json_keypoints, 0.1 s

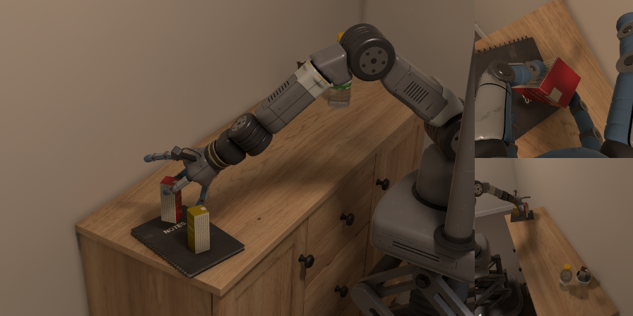R 493 353 922, 72 23 -66, 28 -96 -2, 29, tips 0 -20 123, 75 0 122, 0 22 123, -76 0 122. Camera -421 1441 1807, 49 -71 -50, -82 -57 0
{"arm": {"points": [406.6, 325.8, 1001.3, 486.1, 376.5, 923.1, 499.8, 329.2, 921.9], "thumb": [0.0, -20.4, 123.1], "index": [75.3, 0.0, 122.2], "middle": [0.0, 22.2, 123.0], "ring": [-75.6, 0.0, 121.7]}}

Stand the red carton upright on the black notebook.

{"arm": {"points": [406.5, 326.6, 995.8, 488.3, 369.6, 917.3, 497.9, 336.6, 916.7], "thumb": [0.0, -14.0, 120.4], "index": [76.0, 0.0, 121.7], "middle": [0.0, 11.1, 118.9], "ring": [-76.5, 0.0, 121.9]}}
